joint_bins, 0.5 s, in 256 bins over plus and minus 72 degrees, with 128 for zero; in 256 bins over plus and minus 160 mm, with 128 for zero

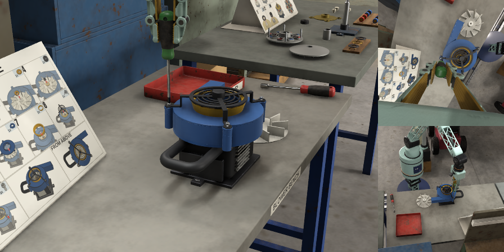R joints 4 32 90 0 59 101, 831 -50 315, -1 0 -100, -97 25 1, 30. Torso joints 104. Base. Camera 817 1107 603, -3 -92 -40, -100 3 0

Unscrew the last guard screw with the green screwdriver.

128 128 129 128 127 80 0 128 128 128 128
